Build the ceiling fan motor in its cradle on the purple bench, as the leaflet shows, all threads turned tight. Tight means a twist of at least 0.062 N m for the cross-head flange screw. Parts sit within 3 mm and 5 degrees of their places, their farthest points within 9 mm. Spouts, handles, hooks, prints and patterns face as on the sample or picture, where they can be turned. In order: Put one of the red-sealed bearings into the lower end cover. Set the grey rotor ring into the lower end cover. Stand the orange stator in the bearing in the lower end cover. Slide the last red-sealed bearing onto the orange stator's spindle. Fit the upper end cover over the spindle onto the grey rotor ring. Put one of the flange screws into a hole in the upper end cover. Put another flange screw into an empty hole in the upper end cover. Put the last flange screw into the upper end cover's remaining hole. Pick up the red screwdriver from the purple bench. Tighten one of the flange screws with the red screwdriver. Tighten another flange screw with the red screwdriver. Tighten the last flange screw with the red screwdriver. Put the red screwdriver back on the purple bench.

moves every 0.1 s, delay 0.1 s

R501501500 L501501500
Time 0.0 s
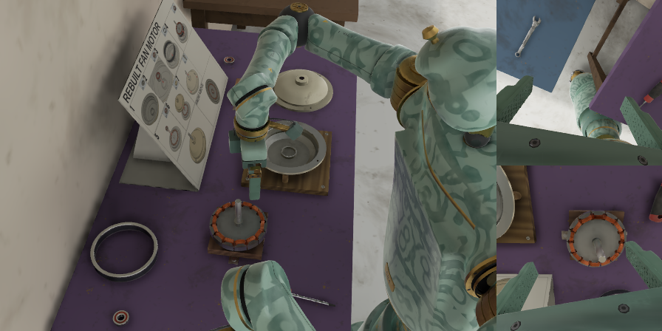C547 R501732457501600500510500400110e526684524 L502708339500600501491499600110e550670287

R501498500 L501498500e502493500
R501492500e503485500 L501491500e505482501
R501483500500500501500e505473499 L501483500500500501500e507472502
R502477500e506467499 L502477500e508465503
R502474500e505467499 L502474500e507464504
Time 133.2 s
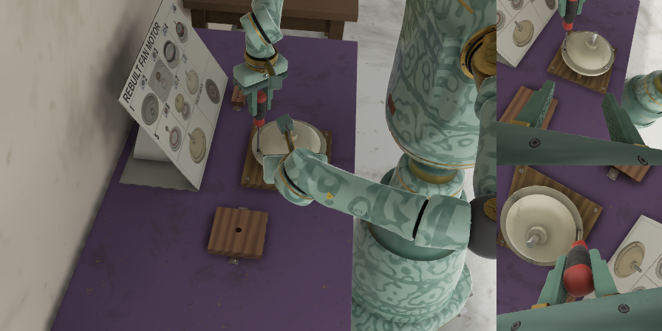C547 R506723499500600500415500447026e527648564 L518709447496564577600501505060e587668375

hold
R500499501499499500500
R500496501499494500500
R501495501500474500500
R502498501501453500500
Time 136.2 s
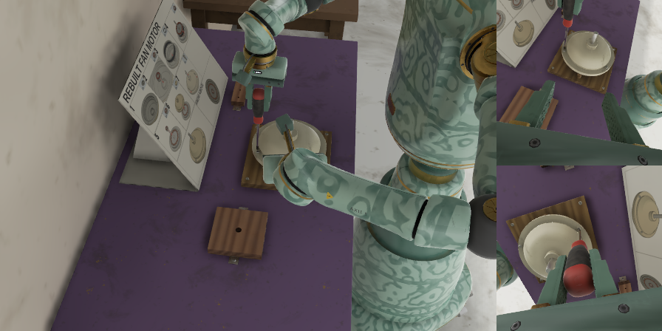C547 R505721499500600500402500520026e533687562 L518709447496564577600500505060e587668375

R502502500501445500500
R501506500501466500500
R501509500500492500500
R500506500500522500500
R499503500500544500500e496493505
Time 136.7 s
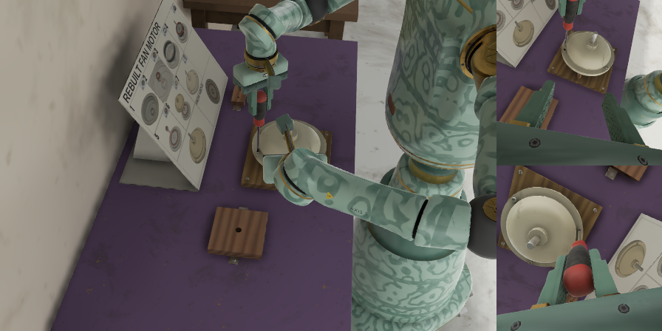C547 R506723499500600500412500453026e536693560 L518709447496564577600501505060e587668375

R499503501500554500500
R499503501500557500500
R499503501500557500500
R499503501500553500500e495489505
R499503501500533499500
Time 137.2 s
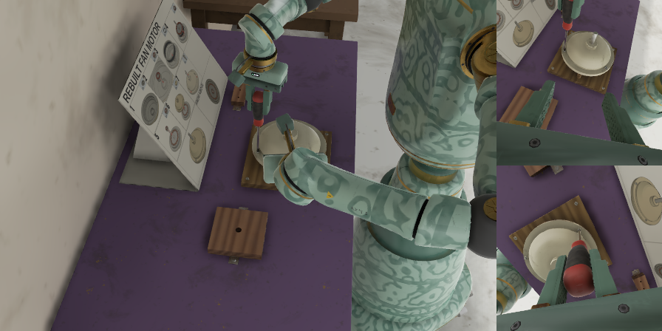C547 R505723499500600500413500549026e532687563 L518709447496564577600501505060e587668375

R500503501500512500500
hold
hold
R500503500
hold
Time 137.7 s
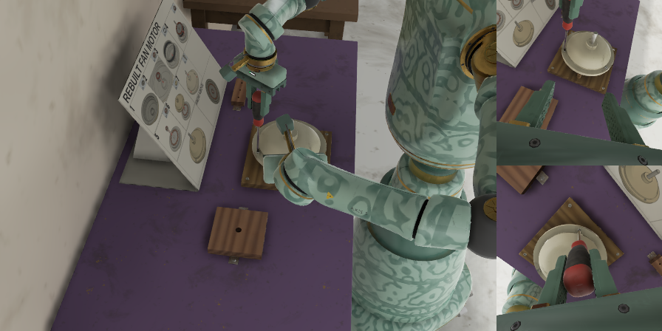C547 R505723499499600500424500564026e532686564 L518709447496564577600501505060e587668375

hold
hold
R500503501499523500500
R499503502499547499500
R499503502499555499500
R500503501500556500500
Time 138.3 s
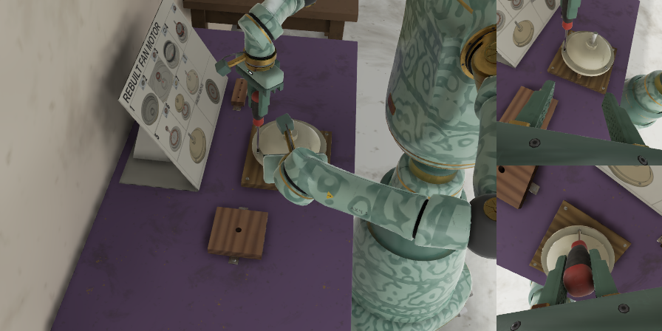C547 R505723499500600500449500586026e531683565 L518709447496564577600501505060e587668375

R501503501500556500500e496487504
R501503501500553500500
R501503501499533500500
R500503500499512500500
hold
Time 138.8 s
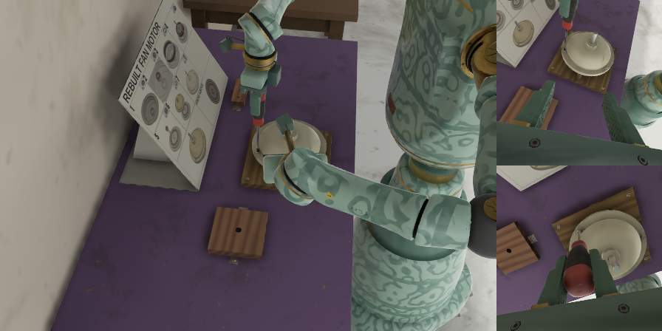C547 R505723500499600500536500593026e529677568 L518709447496564577600501505060e587667375

hold
hold
R501503500499524500500
R501503501499547500500
R501503501499556500500e498490504
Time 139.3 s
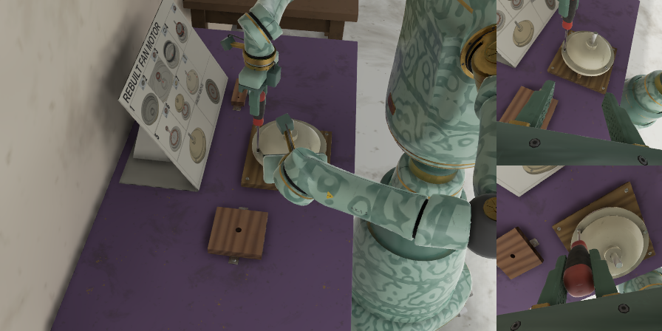C547 R505723500500600500541500591026e529675568 L518709447496564577600501505060e587667375

R501503500499556500500
R502503500499556500500
R502503500499553500500
R501503500499533500500
R500503500499512500500
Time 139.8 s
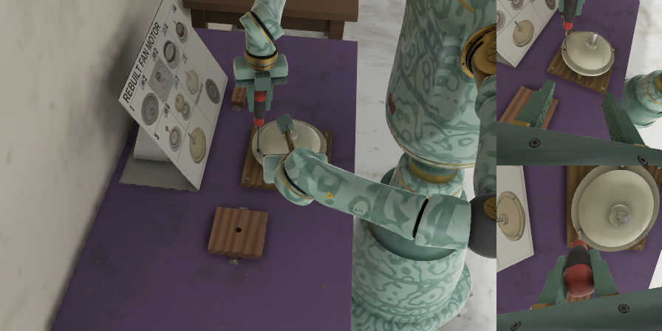C547 R506723500500600500600500503026e527669569 L518709447496564577600501505060e587667375

hold
hold
hold
R501503499500524500500
R501503499500547500500
R501503499499555500500
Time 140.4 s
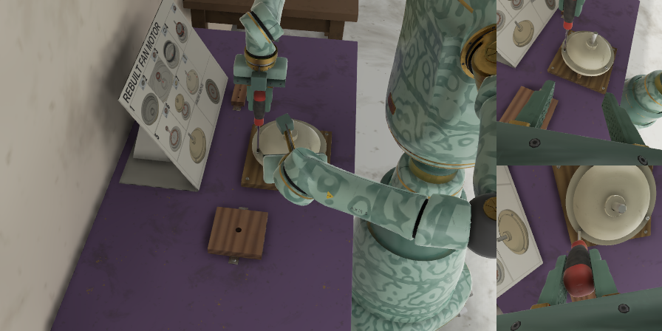C547 R506723500500600500598500480026e527667569 L518709447496564577600501505060e587667375

R501503499499556500500
R501503499499557500500
R501503498500553500500
R500503499500533500500
hold
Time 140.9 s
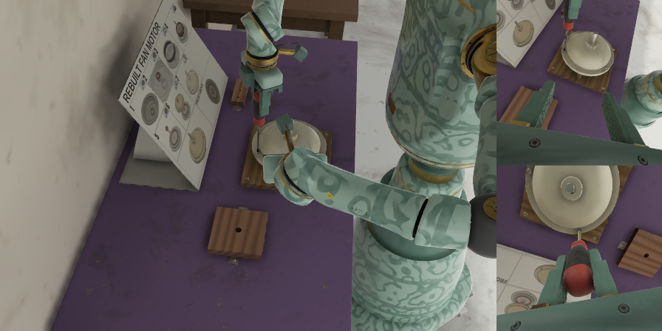C547 R506723500500600500534500406026e526658568 L518709447496564577600501505060e587667375

hold
hold
hold
R500503500500518501500e500499501
R500504499499535501500
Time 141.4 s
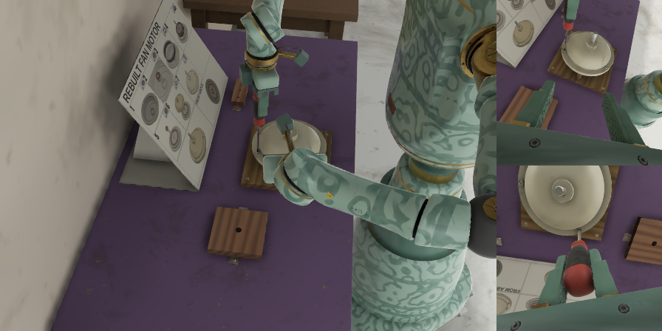C547 R506723500500600500525500403026e526657568 L518709447496564577600501505060e587667375

R500504499499541500500
R499504499499538500500
R500503499500524500500
R500503500
hold
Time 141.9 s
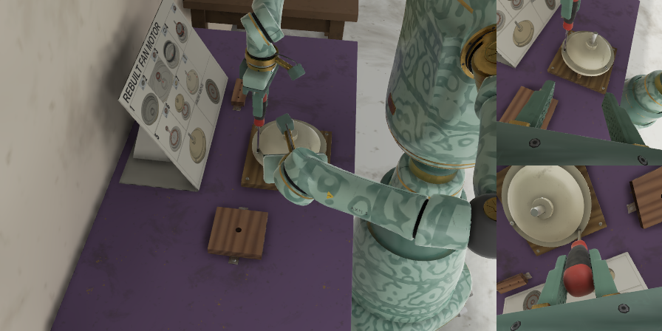C547 R506723499500600500465500406026e526654567 L518709447496564577600501505060e587667375

hold
hold
R500504500500518500500
R500504499500536500500
R499504499500543500500
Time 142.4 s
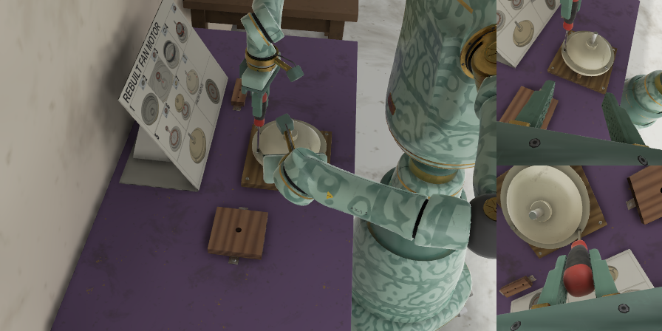C547 R506723499500600500455500411026e527653566 L518709447496564577600501505060e587667375

R499504500499540500500
R500504500499525500500
R500504500500510500500
hold
hold
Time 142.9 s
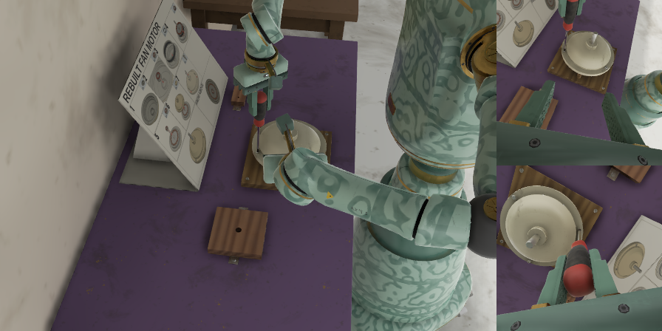C547 R506723499500600500415500447026e527648565 L518709447496564577600501505060e587667375

hold
R500499501500499500500
R500496501500494500500
R501495501500474500500
R502498501500453500500
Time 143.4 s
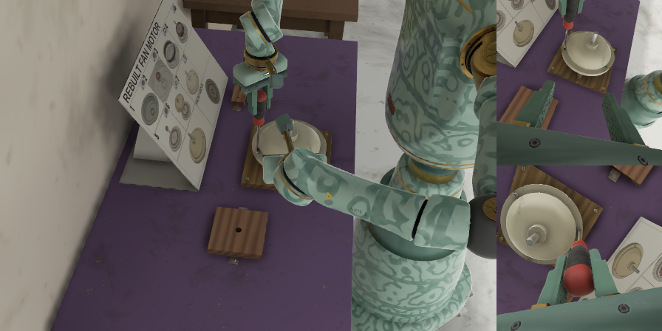C547 R506722499500600500420500440026e527648565 L518709447496564577600500505060e587668375

R502500501500443500500
R501501502500441500500
R501501502500441500500
R500501502500441500500
R500501502501441500500
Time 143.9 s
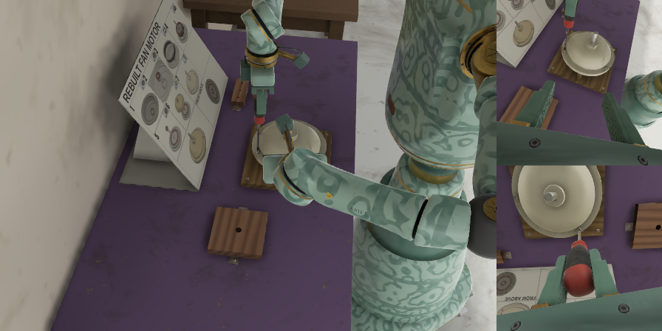C547 R506721500500600500515500401026e526656568 L518709447496564577600500505060e587667375

R500501502501441501500
R500501501500442501500
R499501501500441500500
R499501501500441500500
R499501500501441500500e503518500
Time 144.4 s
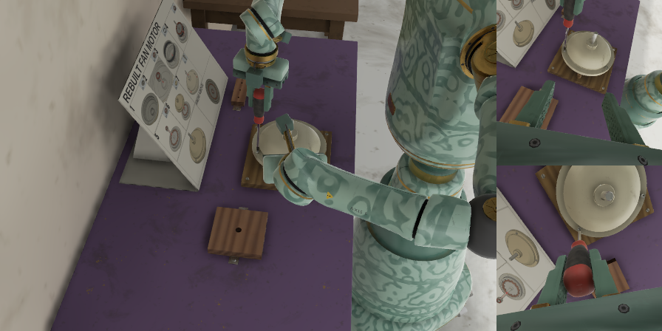C547 R506721500500600500595500470026e527664570 L518709447496564577600500505060e587667375

R499501500501440501500
R499501500500441501500
R499501499500441500500
R499501499500441500500
R499501499500441501500
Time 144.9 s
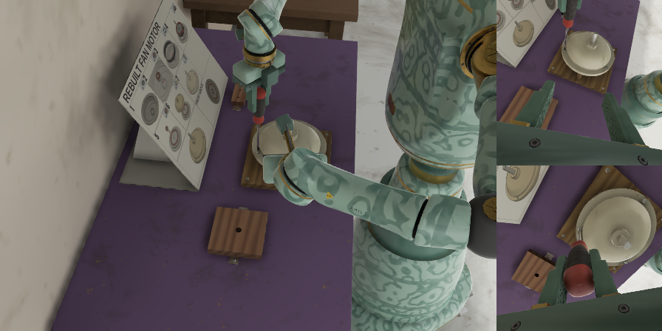C547 R505721500500600500569500573026e528674568 L518709447496564577600500505060e587667375

R500501499500441501500e504515494
R501500499501441500500
R501501498501441500500
R500501498500441501500e505515493
R501501499500441501500
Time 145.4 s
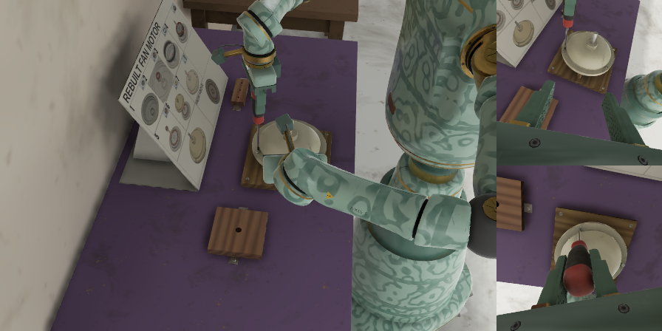C547 R505721499500600500475500597026e530681565 L518709447496564577600500505060e587667375

R501501500500441500500
R501501500500441500500e503506496
R502501499500441500500e501502498
R503501499500441501500
R503501500500441501500
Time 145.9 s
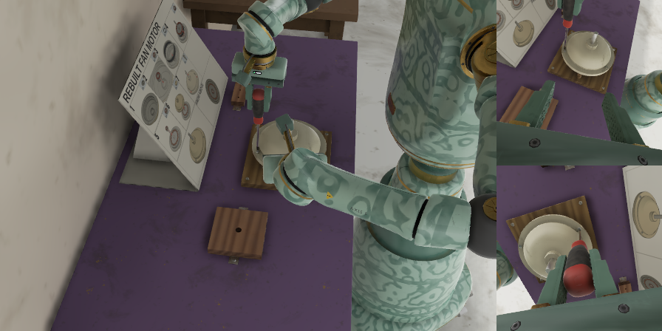C547 R505721499500600500400500509026e533687563 L518709447496564577600500505060e587667375

R502502501501445500500
R501506501501466500500
R500509500500492500500
R500506499500521500500
R499503500500544500500
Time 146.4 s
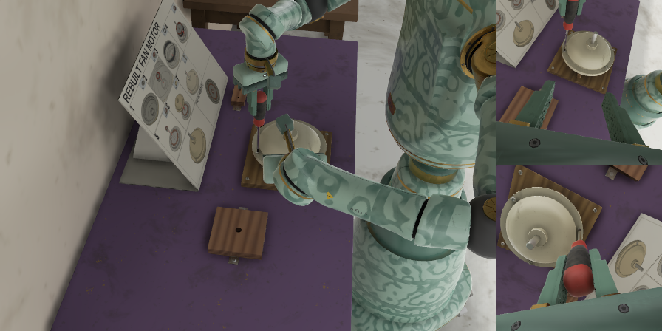C547 R506723499500600500412500453026e535692561 L518709447496564577600501505060e587667375

R498503500500554500500
R498503500500557500500
R499503501500557500500e495489507
R499503501499553500500
R499503501500533500500
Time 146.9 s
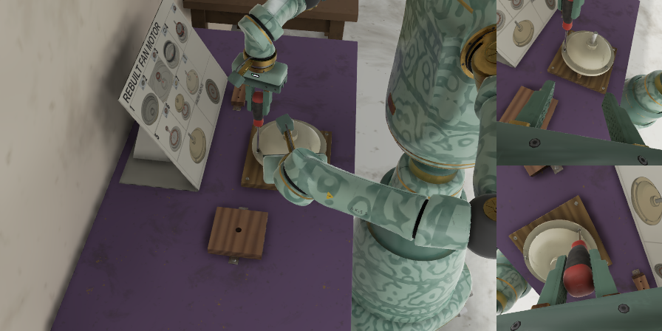C547 R505723499500600500412500548026e532686564 L518709447496564577600500505060e587667375

R500503500500513500500
hold
hold
hold
R500503501499523500500
R500503502499547500500
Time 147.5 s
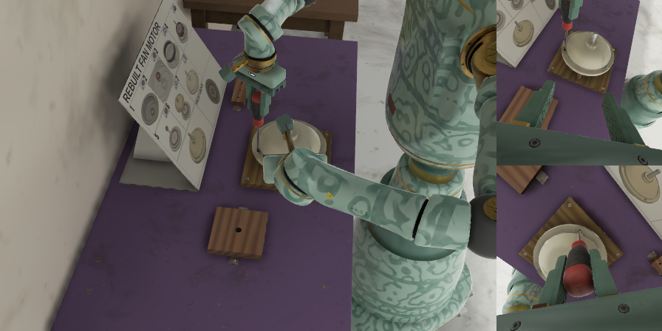C547 R505723499500600500424500564026e531684564 L518709447496564577600501505060e587667375

R500503502499556500500
R500503501500557499500
R500503501500556499500e497489504
R501503501500552500500
R501503501499533500500
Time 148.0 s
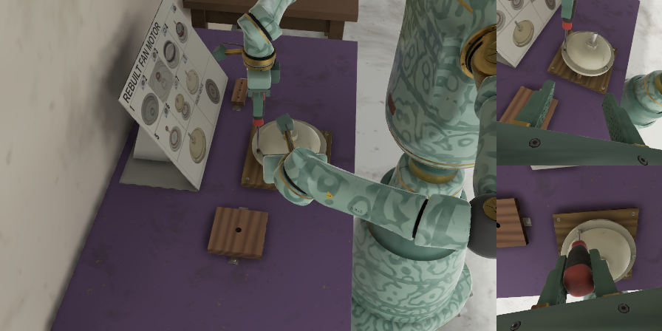C547 R505723500500600500509500600026e529677567 L518709447496564577600501505060e587668375

R500503501499514500500
hold
hold
hold
R501503500500524500500
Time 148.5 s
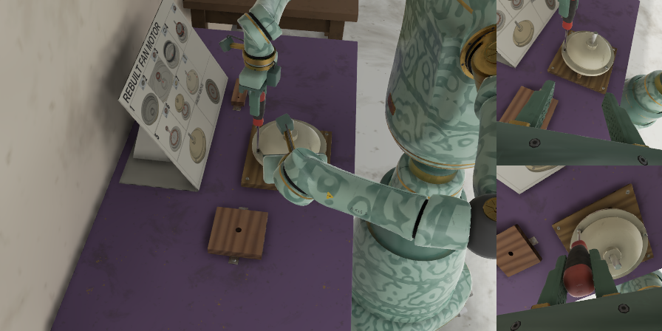C547 R505723500500600500538500593026e528675568 L518709447496564577600501505060e587668375

R501503501499547500500
R501503501499555500500
R501503501499556500500
R502503500499557500500
R502504500499553500500
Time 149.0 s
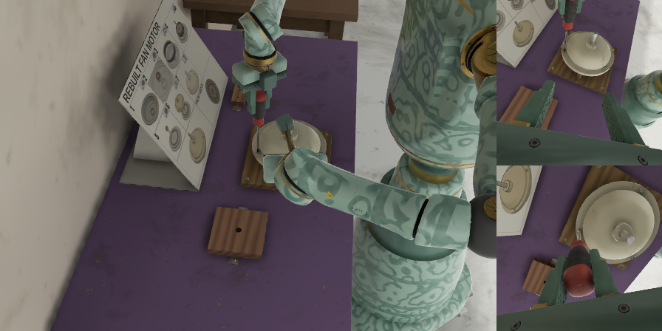C547 R505723500500600500591500542026e527669569 L518709447496564577600501505060e587668375

R501504500500533500500
R500504500500513500500
hold
R500503500499502500500
hold
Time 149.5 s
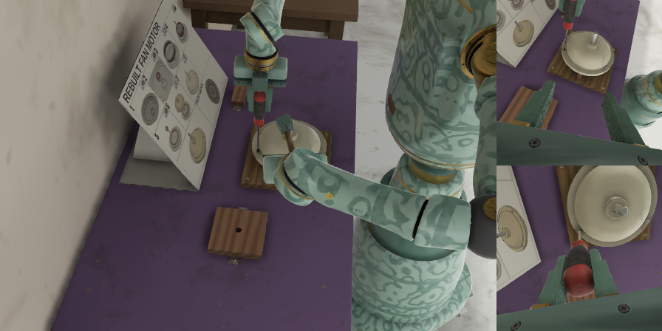C547 R506723500500600501600500494026e527665569 L518709447496564577600501505060e587668375

hold
R500504500499518500500e500500501
R501504500499535500500e500496502
R501504499499541500500
R501504499499540500500
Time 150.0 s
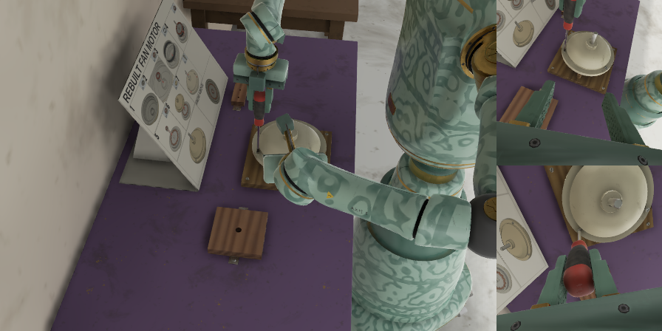C547 R506723500500600500595500470026e527664569 L519709447496564577600501505060e587667375

R500504499499526500500
R500504500499511500500
hold
hold
hold
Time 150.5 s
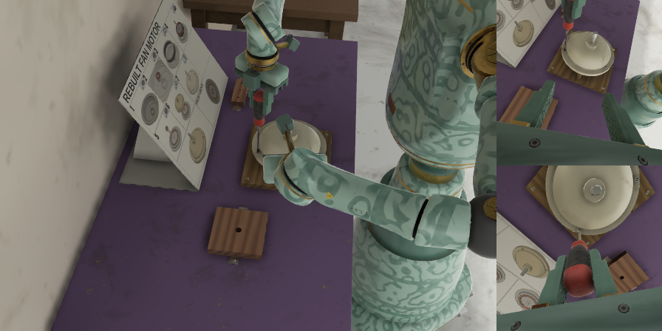C547 R506723500500600500579500438026e526662569 L518709447496564577600501505060e587667375

R500504499500519500500
R500504499500536500500
R500504499499542500500
R500504500499540500500
R500504500499526500500
